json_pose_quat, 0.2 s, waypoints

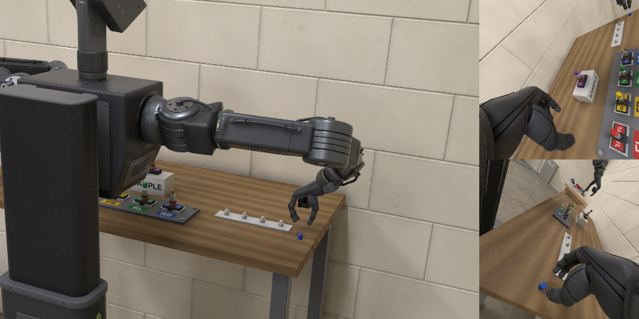R 387 -413 918, 0 0 -100, 17 98 0, 26, tips 13 20 104, 20 58 106, 5 59 105, -8 34 55, -18 32 50. L 431 260 1042, 0 0 -100, -82 57 0, 28, tips 13 -11 104, 13 -68 105, 5 -37 62, -8 -33 55, -18 -33 50. Base. Camera -1072 -769 1567, 89 33 -31, 36 -93 5
{"right": {"position": [0.387, -0.413, 0.918], "rotation": [0.001, 0.088, 0.996, 0.001], "gripper": 0.026, "thumb": [0.013, 0.020, 0.104], "index": [0.020, 0.058, 0.106], "middle": [0.005, 0.059, 0.105], "ring": [-0.008, 0.034, 0.055], "little": [-0.018, 0.032, 0.050]}, "left": {"position": [0.431, 0.260, 1.042], "rotation": [0.001, -0.461, 0.887, 0.001], "gripper": 0.028, "thumb": [0.013, -0.011, 0.104], "index": [0.013, -0.068, 0.105], "middle": [0.005, -0.037, 0.062], "ring": [-0.008, -0.033, 0.055], "little": [-0.018, -0.033, 0.050]}, "base": [0.000, 0.000, 0.000]}

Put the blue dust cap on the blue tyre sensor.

{"right": {"position": [0.387, -0.411, 0.901], "little": [-0.017, 0.032, 0.049]}, "left": {"middle": [0.005, -0.037, 0.063], "ring": [-0.008, -0.034, 0.055], "little": [-0.018, -0.033, 0.049]}}
